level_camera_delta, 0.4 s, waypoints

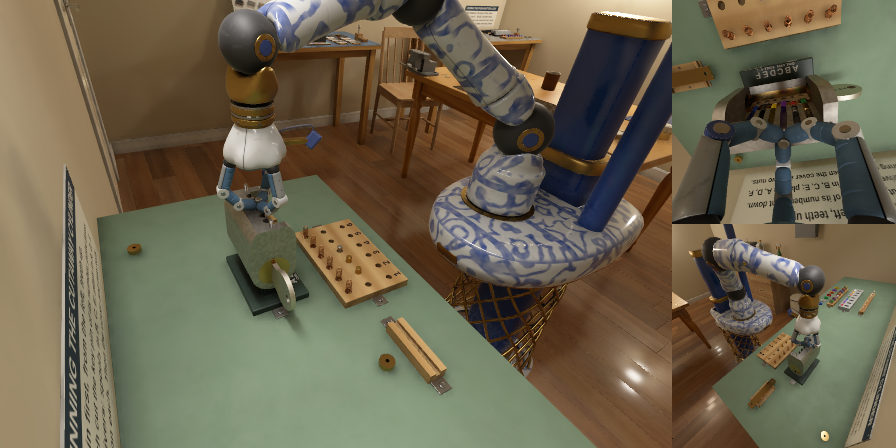R -102 349 524, 1 100 0, -19 0 -98, 3, tips 0 -9 130, 8 5 130, -9 4 130. Base. Camera 514, 4 58 82, 100 -7 0

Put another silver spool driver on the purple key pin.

R501501500500500500508t500496501i503502501m497502501 B500500500
